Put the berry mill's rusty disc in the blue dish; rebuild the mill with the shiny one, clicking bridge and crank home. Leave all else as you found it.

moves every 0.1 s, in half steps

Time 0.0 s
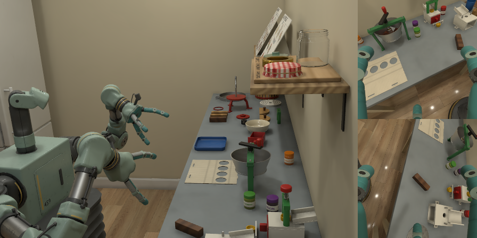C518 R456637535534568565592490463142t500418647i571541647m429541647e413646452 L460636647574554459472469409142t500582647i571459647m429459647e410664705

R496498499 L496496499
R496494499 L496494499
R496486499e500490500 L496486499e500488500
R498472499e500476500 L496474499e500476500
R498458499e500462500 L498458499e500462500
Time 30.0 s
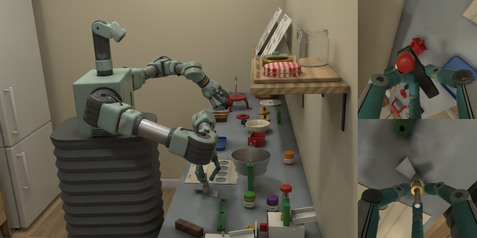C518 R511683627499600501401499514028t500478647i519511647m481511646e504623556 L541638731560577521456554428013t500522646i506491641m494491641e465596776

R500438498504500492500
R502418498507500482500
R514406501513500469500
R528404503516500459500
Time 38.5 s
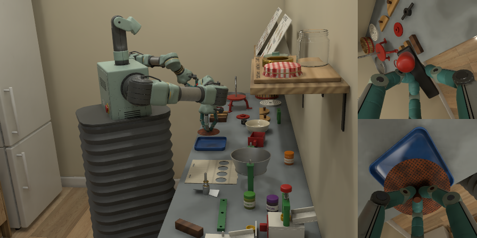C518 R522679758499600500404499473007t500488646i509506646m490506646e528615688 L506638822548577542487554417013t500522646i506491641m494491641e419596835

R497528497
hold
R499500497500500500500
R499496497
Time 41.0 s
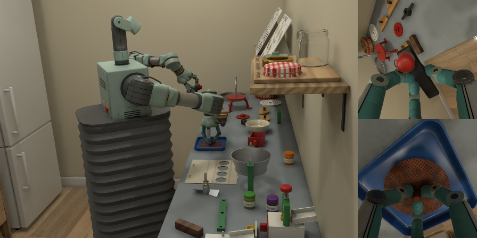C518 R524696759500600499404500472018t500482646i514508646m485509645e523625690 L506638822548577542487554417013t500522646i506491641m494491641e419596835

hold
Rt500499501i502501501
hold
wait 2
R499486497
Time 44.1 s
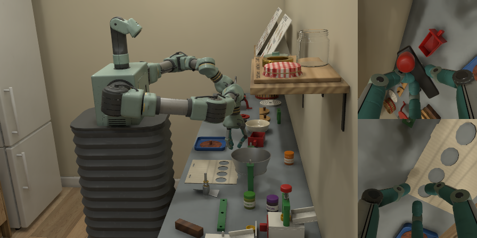C518 R547674686500600499402500518028t500478647i519511647m481511646e520612624 L559638750561577517451554431013t500522646i506491641m494491641e485596802

hold
hold
hold
hold
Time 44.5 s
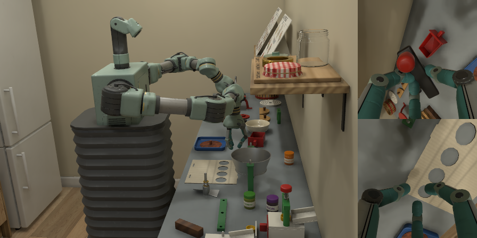C518 R547674688500600499402500518028t500478647i519511647m481511646e520612623 L559638751561577516451553431013t500522646i506491641m494491641e487596801

hold
hold
hold
hold
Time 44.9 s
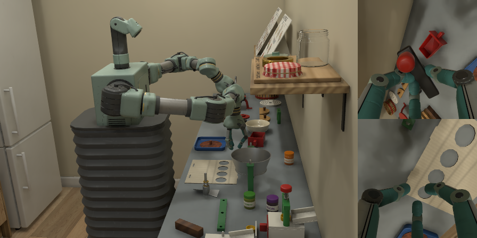C518 R547674687500600499402500518028t500478647i519511647m481511646e520612622 L559638750561577516451554431013t500522646i506491641m494491641e487596801

hold
R496484498500500498500t500497500i503501500m497502500
R497466494499500494500
R497434488497500488500
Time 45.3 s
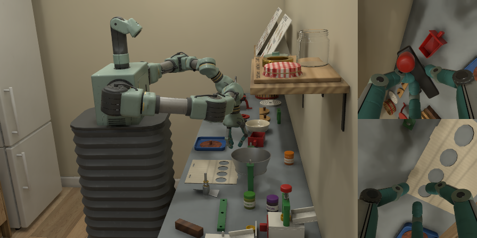C518 R547672687501600498402501518032t500476647i521512647m479512646e520610622 L559638751561577516451554431013t500522646i506491641m494491641e487596801

R498406478494500483500
R498388462494500479500
R498382442493500477500
R499392418493500475500
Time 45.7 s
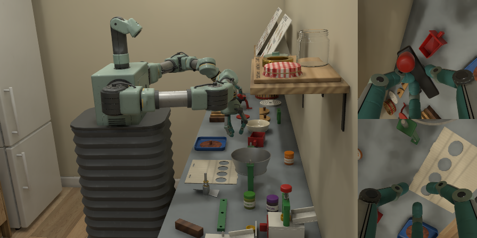C518 R548654680513599495403514518034t500475647i522512647m478512646e521598616 L559638751561577516451554431013t500522646i506491641m494491641e487596801

R499406398491500475500 L498496496
R501428379491500475500
R502448369491500477500e481458385
R501466363493500477500e475474380
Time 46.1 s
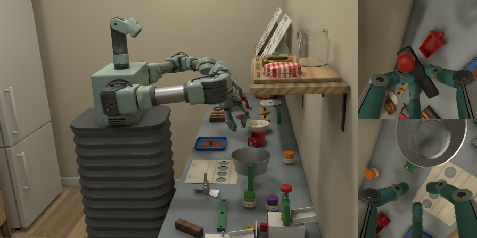C518 R549642661528596491406529517034t500475647i522512647m478512646e520587599 L559638750561577516451554431013t500522646i506491641m494491641e487596801

R501478361493500477500e469486379
R503488359491500475500e463494381
R503496359491500475500e455498380
R501504359491500477500
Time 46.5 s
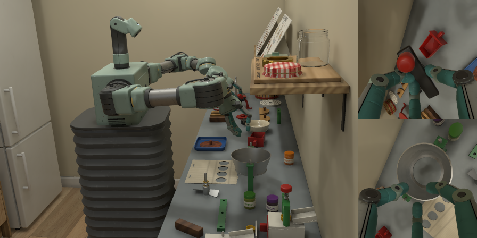C518 R550641638541590487411543515034t500475647i522512647m478512646e514585579 L559638750561577516451554431013t500522646i506491641m494491641e487596801

R499508359493500477500
R494510358494502479500
R492512358494502479500
R486512359494500479500
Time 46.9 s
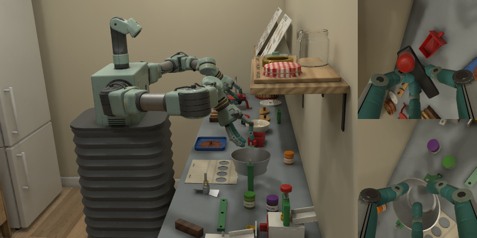C518 R550643614552584483417554514034t500475647i522512647m478512646e503586559 L559638750561577516451554431013t500522646i506491641m494491641e487596801

R482510359494500481500
R476510360494500483500
R471510360494500487500
R465510363497500490500
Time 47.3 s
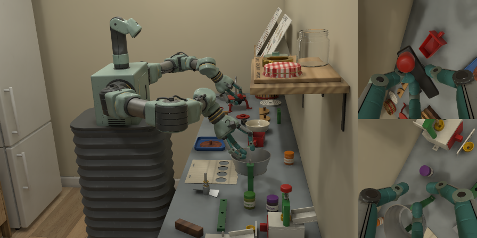C518 R547644591560578481423562512034t500475647i522512647m478512646e485590540 L559638750561577516451554431013t500522646i506491641m494491641e487596801

R461510365
R457510366500502500500
R453510366503500506500
R447508369503500510500
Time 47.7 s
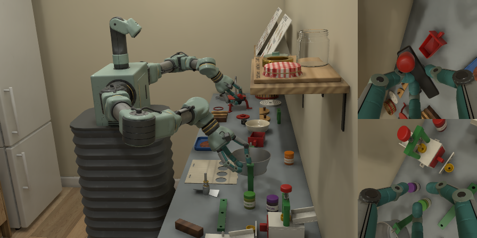C518 R540647569559578481422562512034t500475647i522512647m478513646e462594528 L559638750561577516451554431013t500522646i506491641m494491641e487596801

R443508369506500513500
R438508374506500515500
R434508374506502519500
R428508379506502521500
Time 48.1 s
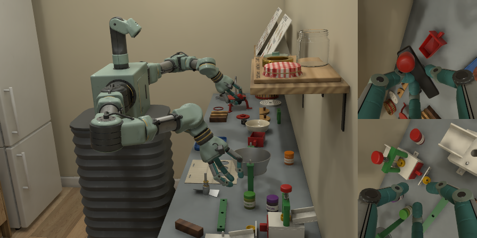C518 R529649547552584484417554514034t500475647i522512647m478513646e440595523 L559638750561577517451554431013t500522646i506491641m494491641e487596801

R427506381506500521500
R423508384506500521500
R421512384507500523500
R421518386507500523500
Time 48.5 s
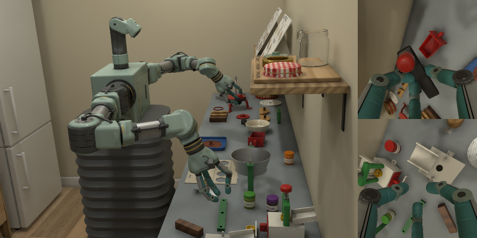C518 R517651528540591487411542516034t500475647i522512647m478513646e425596522 L559638750561577517451554431013t500522646i506491641m494491641e487596801

R421524388507500525500
R423534390507500525500
R424544394507500525500e484508502 Le504498498
R429558399507500525500
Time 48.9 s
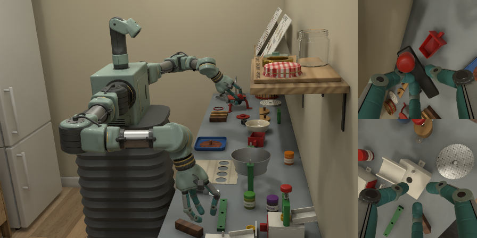C518 R504657510527596492406528518034t500475647i522512647m478513646e418596523 L559638750562577517451554431013t500522646i506491641m494491641e487596801

R433572405507500525500
R440588416507500525500
R450600429507500525500
R462616446507500525500
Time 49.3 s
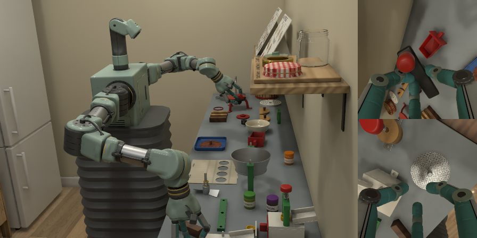C518 R494673496512599497403513519034t500475647i522512647m478513646e421597523 L559637750562577517451554431013t500522646i506491641m494491641e487596801

R474622461507500523500e584516495
R483618478506500519500e586518499
R491604489504500516500e585518503
R496576496
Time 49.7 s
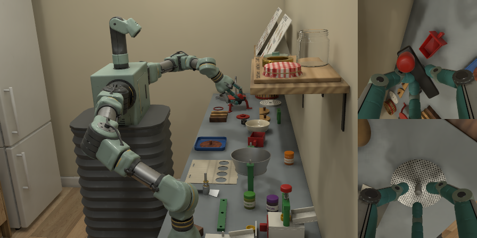C518 R491692492501600501402501519034t500475647i522512647m478513646e435600522 L559638750561577517451554431013t500522646i506491641m494491641e487595801

R498548500
R498522500
hold
hold
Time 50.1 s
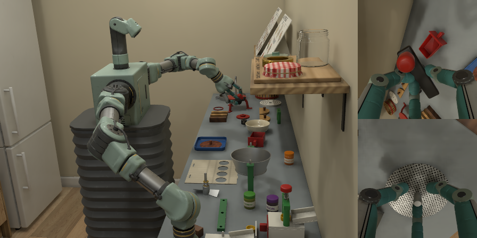C518 R491697491500600500402500519034t500475647i522512647m478513646e439602523 L559638750562577517451554431013t500522646i506491641m494491641e487595801

R498496502
hold
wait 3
R499496506
hold
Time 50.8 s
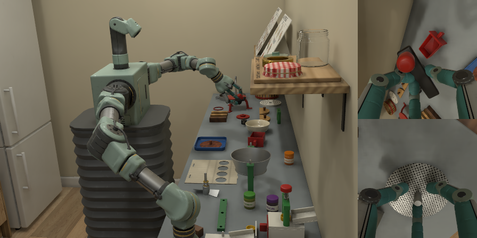C518 R491697492500600500402500519034t500475647i522512647m478513646e439602523 L559638750561577517451554431013t500522646i506491641m494491641e487595801

hold
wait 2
R493496507t500503499i497498499m503499499
R487494511500502500500t500510496i488493495m511494495
R487494511t500505500i496498500m504498500
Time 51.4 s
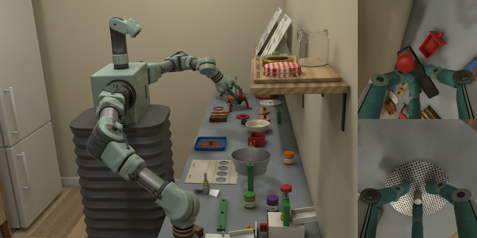C518 R491697492500600500402500519027t500479646i519511646m481511645e438602523 L559638750561577517451554431013t500522646i506491641m494491641e487595801

Rt500503501i498499501
R496496504t500500502i500500502m499500503
Rt500503501i497499501m502499501
Rt500505500i496498500m503498500
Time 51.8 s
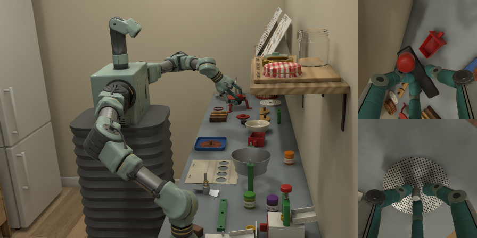C518 R490697493500600500402500520022t500482646i516509646m483510646e437601523 L559638750561577517451554431013t500522646i506491641m494491641e487595801

Rt500505500i496498500m504497500
Rt500505500i496497500m504498500
Rt500505500i496497500m504498500
Rt500500499i500499500m504498500
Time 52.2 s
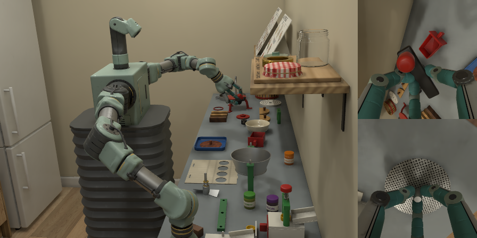C518 R490697493500600500402500520011t500487647i512507647m487507647e437601523 L559638750561577517451554431013t500522646i506491641m494491641e487595801

Rt500505498i494496497m505497498
Rt500515492i482489488m517490489
Rt500523486i472484478m526485479
Rt500519489i477487483m522487484
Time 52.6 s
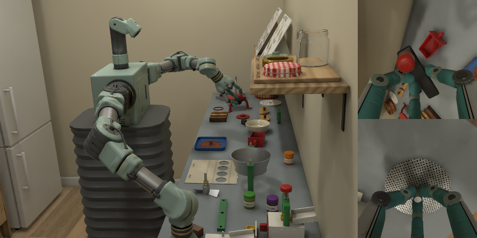C518 R490697493500600500402500520007t500489646i510506646m489506646e437601523 L559638750561577517451554431013t500522646i506491641m494491641e487595801

R498494502t500518490
R498482502t500517490
R498464502
R498432504
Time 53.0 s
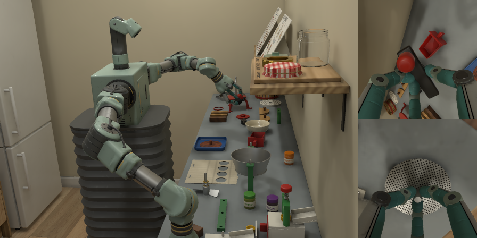C518 R490694493500600500402500520007t500489646i510506646m489506646e436601522 L559638750561577517451554431013t500522646i506491641m494491641e487595801

R499400506
R501374512500498500500t500520488i475485481m524486482
R502362518t500522486i472483478m527485479
R505358530t500524484i470482475m529483476
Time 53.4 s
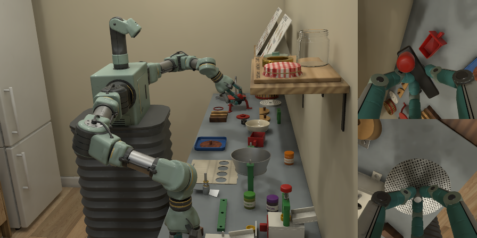C518 R490677495500600500402500519007t500489646i510506646m490506646e428598522 L559638750561577517451554431013t500522646i506491641m494491641e487595801

R508360539
R516366557
R520376570500498500500
R524392590
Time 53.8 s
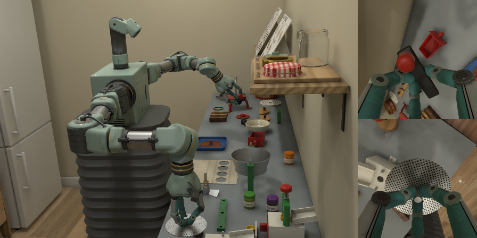C518 R493653504501600500402501518007t500490646i510506646m490506646e425596522 L559638750561577517451554431013t500522646i506491641m494491641e487595801

R528408606
R531432621
R535454631
R537476637
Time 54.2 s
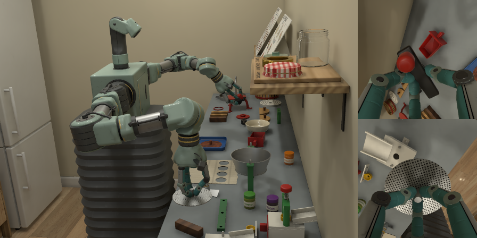C518 R499642524501600500402501518007t500490646i510506646m490506646e428594522 L559638750561577517451554431013t500522646i506491641m494491641e487595801

R539490639
R541500638502498502500e573488506
R543504638e581484507
R545506636
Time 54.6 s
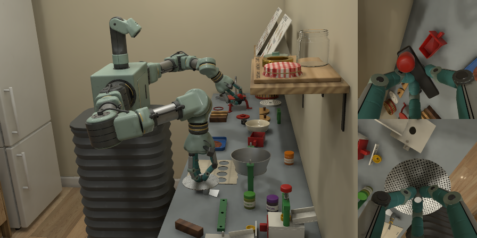C518 R506643546500600500401500517007t500490646i510506646m490506646e439592523 L559638750561577517451554431013t500522646i506491641m494491641e487595801

R547506636
R551506633
R555506633500498498500
R559506630
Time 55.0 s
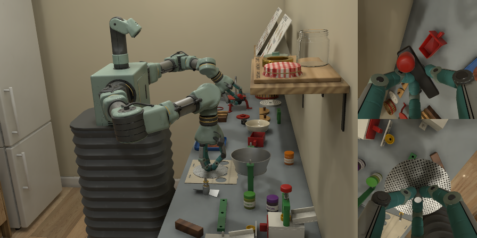C518 R515644568500600500401500516007t500490646i510506646m490506646e456591526 L559638750561577517451554431013t500522646i506491641m494491641e487595801

R563506630
R564506628
R568504625
R570506623502498500500
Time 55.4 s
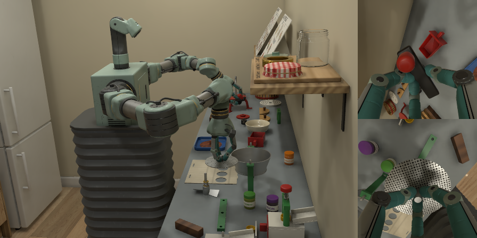C518 R527645589500600499401500516007t500490646i510506646m490506646e477591535 L559638750561577517451554431013t500522646i506491641m494491641e487595801

R572504623
R574506621
R576504620
R577506618
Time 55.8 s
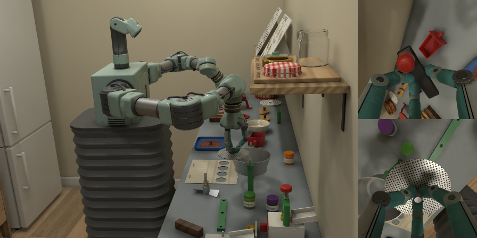C518 R539647610500600500401500515007t500490646i510506646m490506646e496592550 L559638750561577517451554431013t500522646i506491641m494491641e487595801

R577508618
R577514616
R575520610500498498500
R563532594
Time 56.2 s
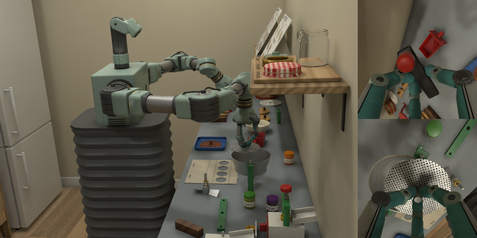C518 R553650629500600500401500515007t500490646i510506646m490506646e510593569 L559638750561577517451554431013t500522646i506491641m494491641e487595801

R546548569
R524568540
R510582515
R500576502
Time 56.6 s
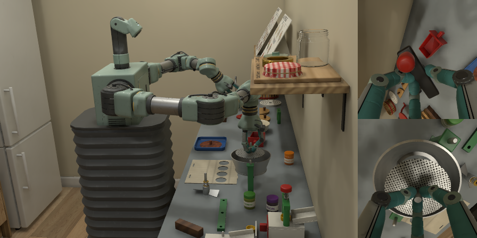C518 R558661636500600499401500514007t500490646i510506646m490506646e515599580 L559638750561577516451554431013t500522646i506491641m494491641e487595801

R498560498
R498534498
hold
hold
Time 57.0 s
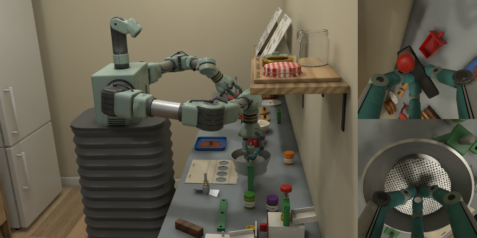C518 R558668636500600500401500514007t500490646i510506646m490506646e515604580 L559638750561577516451554431013t500522646i506491641m494491641e487595801

hold
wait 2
Rt500523485i470481474m529483475
hold
R495498494
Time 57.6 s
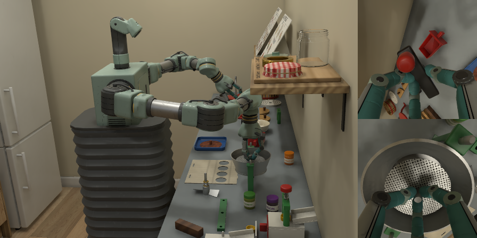C518 R558668636500600500401500514007t500490646i510506646m490506646e515604580 L559638750561577516451554431013t500522646i506491641m494491641e487595801

hold
hold
hold
hold
R500508498
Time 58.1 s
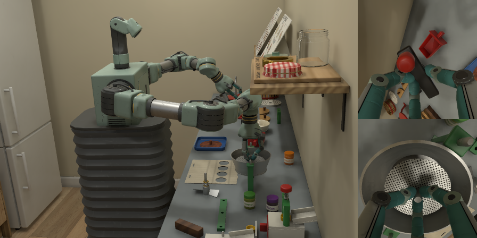C518 R557668636500600500401500514007t500490646i510506646m490506646e514604580 L559638750561577516451554431013t500522646i506491641m494491641e487595801

R502520498498500502500
R502532498
R500534498
R498530500
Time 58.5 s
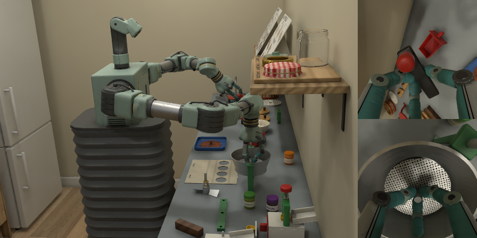C518 R558672636499600499401499514007t500490646i510506646m490506646e515607581 L559638750561577516451554431013t500522646i506491641m494491641e487595801

R498524500t500518490i476485482m523487483
R498514498t500506497i491495495m509495495
Rt500499500i501500500m499500500
Rt500498500i502501500m498501500
